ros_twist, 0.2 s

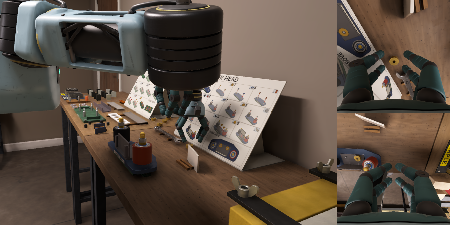R 363 -199 205, 0 0 -100, 5 -100 0, 6, tips 19 -11 131, 19 11 131, -19 11 131, -19 -11 131. L 557 7 51, 0 0 -100, -92 38 0, 39, tips 19 28 131, 19 -27 131, -19 -28 131, -19 27 131. Base. Camera 62 -745 334, 46 86 -21, 88 -47 3

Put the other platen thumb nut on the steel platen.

right_twist: {linear: {x: 0.000, y: 0.000, z: 0.000}, angular: {x: 0.00, y: 0.00, z: 0.00}}
right_gripper: {position: 0.007}
right_thumb: {thumb_x: 0.000, thumb_y: 0.000, thumb_z: 0.000}
right_index: {index_x: 0.000, index_y: 0.000, index_z: 0.000}
right_middle: {middle_x: 0.000, middle_y: 0.000, middle_z: 0.000}
right_ring: {ring_x: 0.000, ring_y: 0.000, ring_z: 0.000}
left_twist: {linear: {x: 0.004, y: 0.001, z: -0.071}, angular: {x: -0.04, y: -0.01, z: 0.04}}
left_gripper: {position: 0.039}
left_thumb: {thumb_x: 0.000, thumb_y: 0.000, thumb_z: 0.000}
left_index: {index_x: 0.000, index_y: 0.000, index_z: 0.000}
left_middle: {middle_x: 0.000, middle_y: 0.000, middle_z: 0.000}
left_ring: {ring_x: 0.000, ring_y: 0.000, ring_z: 0.000}
cmd_vel: {linear: {x: 0.000, y: 0.000}, angular: {z: 0.00}}
